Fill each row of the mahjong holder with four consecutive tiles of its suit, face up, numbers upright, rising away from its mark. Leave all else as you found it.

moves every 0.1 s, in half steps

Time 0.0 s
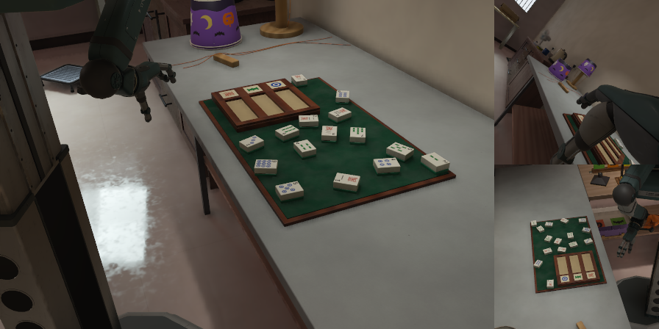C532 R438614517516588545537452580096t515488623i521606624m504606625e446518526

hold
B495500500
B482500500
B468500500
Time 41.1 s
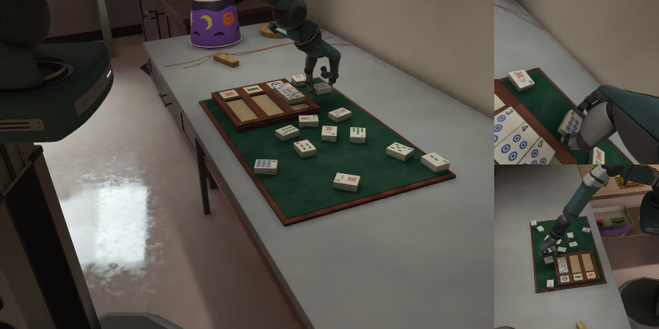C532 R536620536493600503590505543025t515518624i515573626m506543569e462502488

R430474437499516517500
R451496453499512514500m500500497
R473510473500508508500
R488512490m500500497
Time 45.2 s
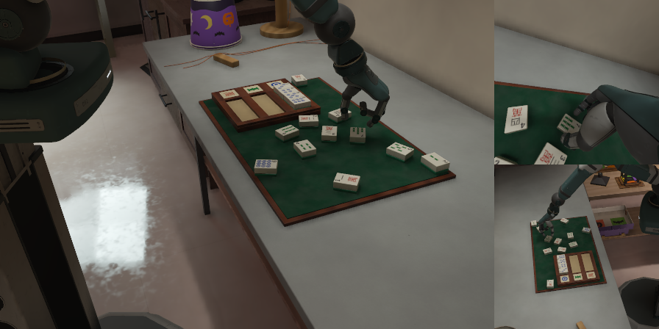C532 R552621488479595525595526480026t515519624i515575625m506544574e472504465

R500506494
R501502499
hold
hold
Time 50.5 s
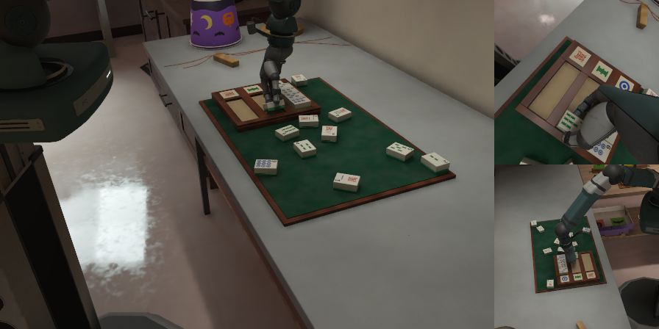C532 R506625524504575434474564572020t515521624i516569625m507544565e461510497

R500484500
R500470500500504500500
R502454496497520500500m500500503
R506446492493538501500t500495500i500506500m500499505
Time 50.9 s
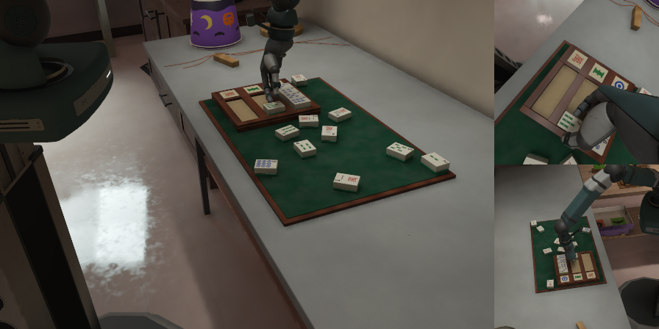C532 R506619523500574433478565573023t515520624i516572625m507544567e460507496

R512456486487562501500t500493500i500508500m500500506
R515474481483582499500m500500505
R514490476480594499500
R512498475477598499500
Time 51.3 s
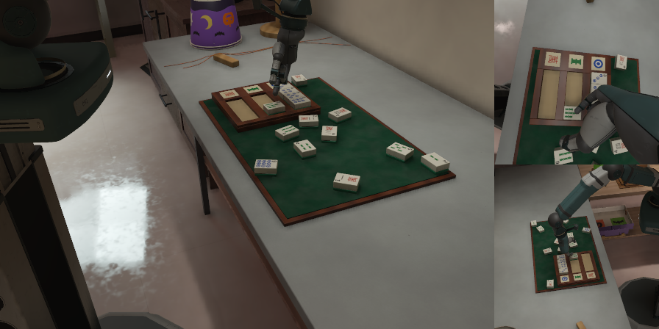C532 R507612520468568434512572568033t515514624i516580625m507544573e463507492

R512500472475598499500
R512502472473598498500m500500501
R511502471472596496500
R508502471472596496500
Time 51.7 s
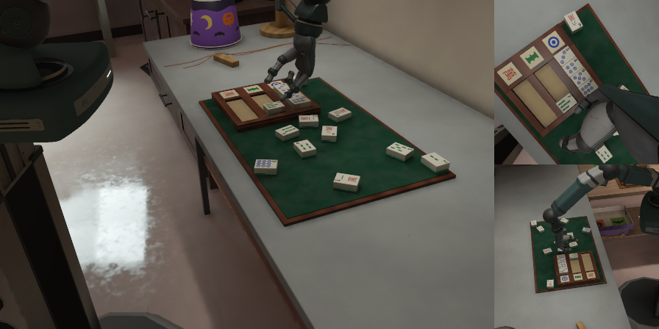C532 R509612514426557465553582522034t515513624i516580625m507544574e468510487

R505500470469594496500
R504500472466594496500
R504500472466592496500
R502498473463590496500
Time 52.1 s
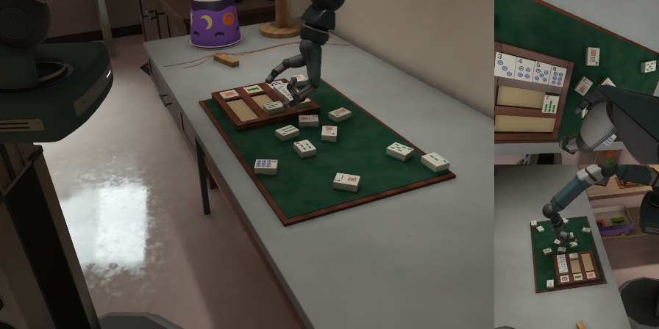C532 R510612510417556503553579471034t515513624i516580625m507544574e469509482

R500498473463588496500
R501498475462586494500
R498498477461584496500
R497496479458582496500
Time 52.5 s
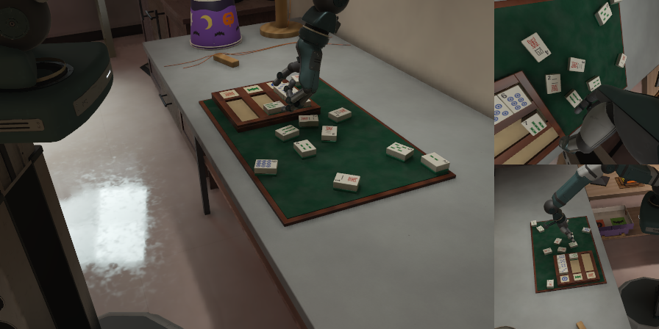C532 R511612504436567539515560421034t515513624i516580625m507544574e469506479

R498496480456580494500
R498496480455578495500
R496498481454576494500
R498500483451576494500
